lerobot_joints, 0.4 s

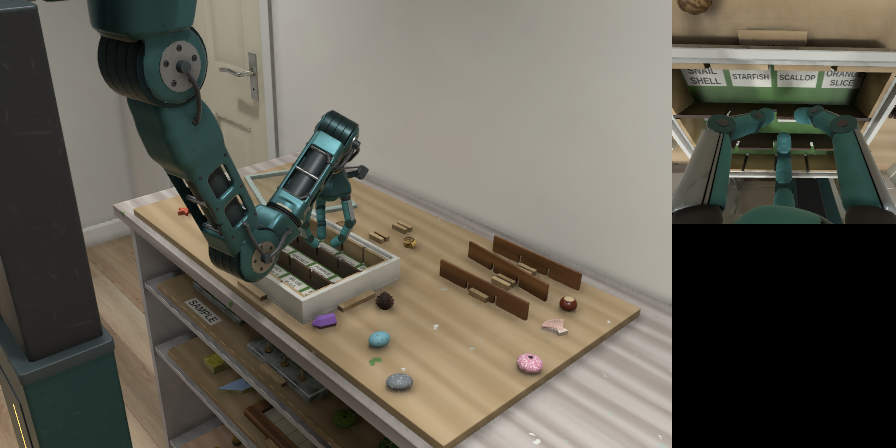R joints -12 15 112 31 -102 145, 438 133 84, -8 0 -100, -47 -88 4, 28, tips 0 -22 152, 20 11 153, -19 11 152. Torso joints 712. Base. Camera -258 -804 694, 55 71 -45, 79 -62 -1
{"j1.pos": -11.7, "j2.pos": 15.1, "j3.pos": 112.1, "j4.pos": 31.1, "j5.pos": -101.8, "j6.pos": 144.5, "grip.pos": 19, "thumb_x.pos": 0.0, "thumb_y.pos": -22.4, "thumb_z.pos": 152.4, "index_x.pos": 19.8, "index_y.pos": 11.4, "index_z.pos": 152.8, "middle_x.pos": -19.3, "middle_y.pos": 11.1, "middle_z.pos": 152.2, "t1.pos": 712.5, "forward.pos": 0.0, "left.pos": 0.0, "turn_left.pos": 0.0}

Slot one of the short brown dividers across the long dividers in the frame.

{"j1.pos": -11.7, "j2.pos": 14.8, "j3.pos": 111.7, "j4.pos": 31.0, "j5.pos": -101.2, "j6.pos": 144.1, "grip.pos": 19, "thumb_x.pos": 0.0, "thumb_y.pos": -22.9, "thumb_z.pos": 152.5, "index_x.pos": 19.6, "index_y.pos": 11.6, "index_z.pos": 152.8, "middle_x.pos": -19.2, "middle_y.pos": 11.0, "middle_z.pos": 152.3, "t1.pos": 730.0, "forward.pos": 0.0, "left.pos": 0.0, "turn_left.pos": 0.0}
